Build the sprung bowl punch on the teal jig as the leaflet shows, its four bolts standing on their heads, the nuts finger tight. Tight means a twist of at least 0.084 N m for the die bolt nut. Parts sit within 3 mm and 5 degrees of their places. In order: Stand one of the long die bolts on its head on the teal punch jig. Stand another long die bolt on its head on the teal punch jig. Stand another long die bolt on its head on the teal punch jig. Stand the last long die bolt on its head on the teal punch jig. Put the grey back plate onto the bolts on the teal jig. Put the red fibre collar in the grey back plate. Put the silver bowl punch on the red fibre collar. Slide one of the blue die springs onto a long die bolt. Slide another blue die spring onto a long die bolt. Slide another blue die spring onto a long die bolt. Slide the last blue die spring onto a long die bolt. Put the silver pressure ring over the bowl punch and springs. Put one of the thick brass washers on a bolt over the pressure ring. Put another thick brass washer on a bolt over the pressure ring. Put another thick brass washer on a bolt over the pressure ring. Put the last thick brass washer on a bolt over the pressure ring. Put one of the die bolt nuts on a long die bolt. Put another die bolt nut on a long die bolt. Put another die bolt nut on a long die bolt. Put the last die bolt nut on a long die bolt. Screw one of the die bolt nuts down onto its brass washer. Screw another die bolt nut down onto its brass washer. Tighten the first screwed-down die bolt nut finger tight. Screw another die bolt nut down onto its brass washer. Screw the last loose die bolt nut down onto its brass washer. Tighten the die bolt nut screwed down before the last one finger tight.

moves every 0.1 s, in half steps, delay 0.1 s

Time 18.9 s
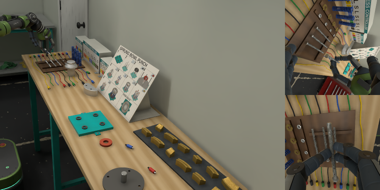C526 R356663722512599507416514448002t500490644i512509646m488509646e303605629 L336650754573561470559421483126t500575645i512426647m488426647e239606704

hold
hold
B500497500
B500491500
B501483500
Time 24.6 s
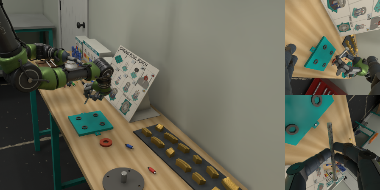C526 R449663573442559555427432495002t500490644i512509646m488509646e407602483 L426650605573561470559421483126t500575645i512426647m488426647e329606555

R505502493510542559500
R505502495508542559500
R503502493508542559500
R503502493508538556500
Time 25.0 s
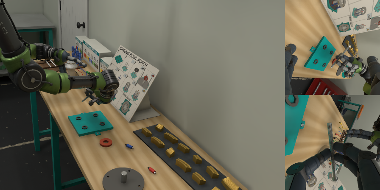C526 R450663573441534573455411506002t500490644i512509646m488509646e410602483 L426650605573561470559421483126t500575645i512426647m488426647e328606555

R501500496505528540500
hold
hold
hold
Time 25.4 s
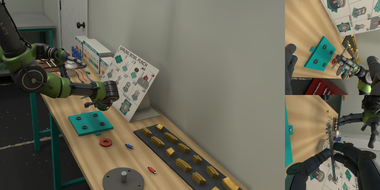C526 R451663573447520583477403508002t500490644i512509646m488509646e411601482 L426650605573561470559421483126t500575645i512426647m488426647e328606555

hold
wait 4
R500500498503514520500
R499500496505526540500
R501502496506538556500
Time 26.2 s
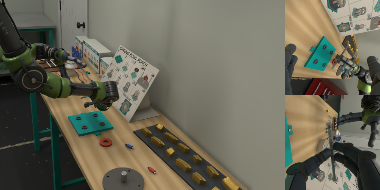C526 R451663573449516585482402508002t500490644i512509646m488509646e411601482 L426650605573561470559421483126t500575645i512426647m488426647e329606555

R501502496506540560500
R501502496507540562500
R499500496505540562500
R499500496505538562500
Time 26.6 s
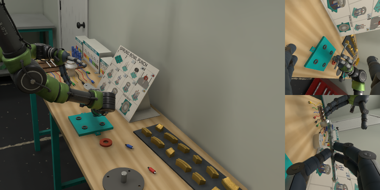C526 R452663573468498595519402504002t500490644i512509646m488509646e410602480 L426650605573561470559421483126t500575645i512426647m488426647e329606555

R499500496505538562500
R499500496507538562500i500487495
R499498496507538562500
R499500496507536564500
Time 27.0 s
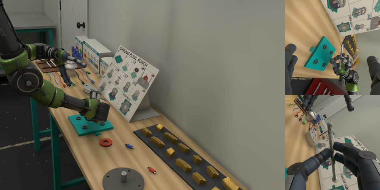C526 R453663572493488599553416493002t500490644i512509646m488509646e407603478 L426650605573561470559421483126t500575645i512426647m488426647e329606555

R502498498507536564500
R500498498509536563500
R500498498509536563500
R500498498509534563500
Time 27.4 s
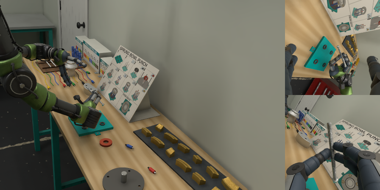C526 R454662572520486597577441476002t500490644i512509646m488509646e401605475 L426650605573561470559421483126t500575645i512426647m488426647e329606555

R502498498511534563500
R500498498512534561500
R500498498512532561500
R500502498511528553500
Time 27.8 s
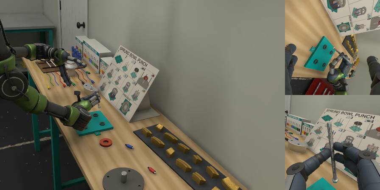C526 R455663572543492590586475456002t500490644i512509646m488509646e395606472 L426650605573561470559421483126t500575645i512426647m488426647e329606555

R500512498510522545500
R500526498507516529500
R500538498505508515500
R500530498503504506500
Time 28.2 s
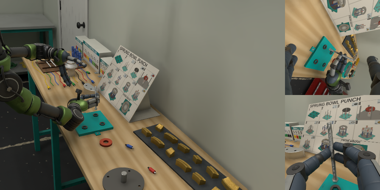C526 R455665572555500583583498445002t500490644i512509646m488509646e394606473 L426650605573561470559421483126t500575645i512426647m488426647e329606556

hold
R500504498
hold
hold
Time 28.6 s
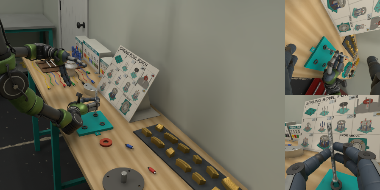C526 R455669572556500583583500444002t500490644i512509646m488509646e396605475 L426650605573561470559421483126t500575645i512426647m488426647e329606555

hold
hold
Re493510493 Le500508498
Re488518488 Le498516498
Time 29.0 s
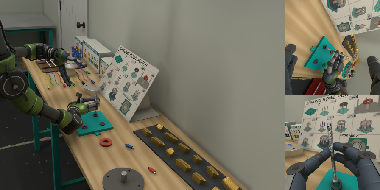C526 R455669572556500583583500444002t500490644i512509646m488509646e396606475 L426650605573561470559421483126t500575645i512426647m488426647e329606555

hold
hold
hold
hold
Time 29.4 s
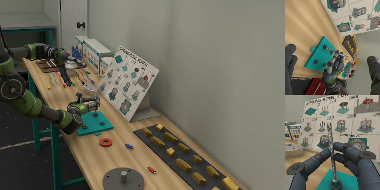C526 R455669572556500583583500444002t500490644i512509646m488509646e395608473 L426650605573561470559421483126t500575645i512426647m488426647e328608555

Rt500512495i500487494m500488495
hold
hold
R500502498500494500500
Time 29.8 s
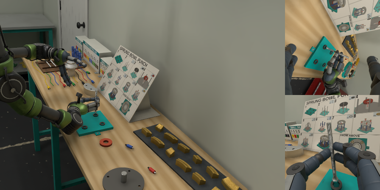C526 R455669572556500583583500444002t500489645i512509646m488509646e395608473 L426650605573561470559421483126t500575645i512426647m488426647e328608555

R499504496502486500500
R503508495502478500500e538498522
R503508495502472500500
R503508495502474500500
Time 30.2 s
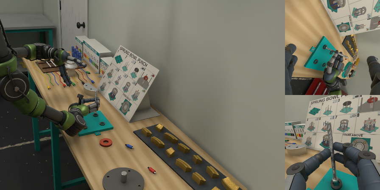C526 R455670572547499588588500453002t500489645i512509646m488509646e400607476 L426650605573561470559421483126t500575645i512426647m488426647e328609555

R503506495502478500500
R501506496502486500500
R499508496
R497510496500496500500
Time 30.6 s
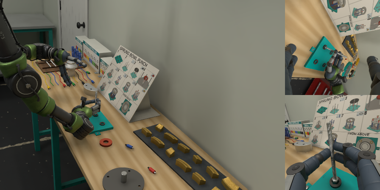C526 R456671571538498593593501462002t500489645i512509646m488509646e407605481 L426650605573561470559421483126t500575645i512426647m488426647e328609555

R498510498
hold
hold
hold
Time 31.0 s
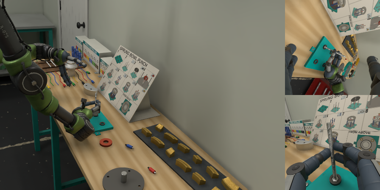C526 R456673571537498593593501463002t500489645i512509646m488509646e410604483 L426650605573561470559421483126t500575645i512426647m488426647e328609555

hold
Rt500507497i500493497m500494498
Rt500499500i500499500m500499500
Rt500498500i500502500m500501500
Rt500498500i500503500m500503500
Rt500497500i500504500m500504500
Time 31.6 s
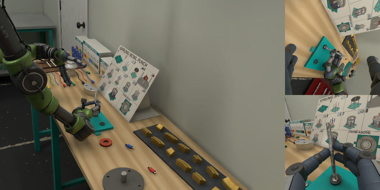C526 R456673571537499593593501463006t500487645i512510647m488510647e410604483 L426650605573561470559421483126t500575645i512426647m488426647e328609555

Rt500492500i500509500m500509500
Ri500509500m500509500
Rt500494500
Ri500504500
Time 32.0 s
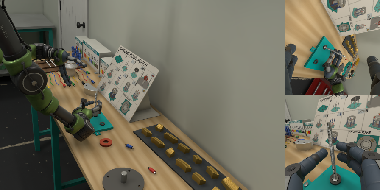C526 R456673571537499593593501463021t500480645i512518646m488518646e410604483 L426650605573561470559421483126t500575645i512426647m488426647e328609555

hold
Rm500501500
hold
hold
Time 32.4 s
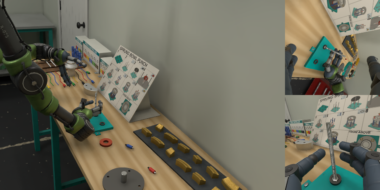C526 R456673571537499593593501463026t500478645i512521646m488521646e410604483 L426650605573561470559421483126t500575645i512426647m488426647e328609555

hold
hold
R493498481 L498508500
R486496464502500500500 L498518500
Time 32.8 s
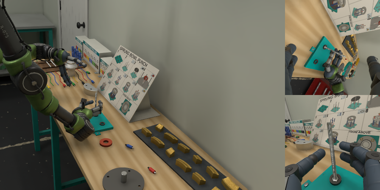C526 R456673571537498593593501463026t500478645i512521647m488521646e410604482 L426650605573561470559421483126t500575645i512426647m488426647e328609555

R472490442501498494500 L498518500
R464480435498492486500
R461470448495484472500
R464462468493474459500
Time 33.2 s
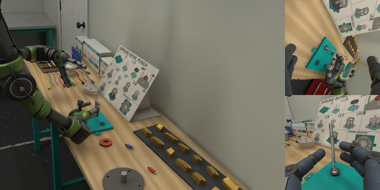C526 R451671562534498594594496466026t500478645i512521647m488521646e398608472 L426653605573561470559421483126t500575645i512426647m488426647e329609556

R469460487491466447500
R473462497490462441500
R478464500492460441500
R478468502494460440500
